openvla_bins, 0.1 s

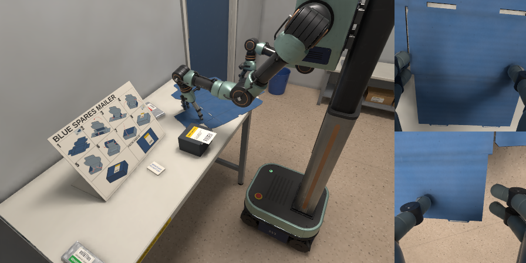R 315 -292 1463, 1 88 47, -59 -38 71, 70, tips 0 -44 144, 12 43 145, -12 43 145. L -20 -104 1261, 22 68 70, 60 47 -65, 117, tips 0 67 145, 12 -66 146, -12 -68 147. Base. Camera 750, -6 -76 -64

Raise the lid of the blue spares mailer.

132 128 128 130 126 123 142 128 128 128 128 128 128 128 128 128 136 131 124 128 126 124 230 128 128 128 128 128 128 128 129 127 128 128 128
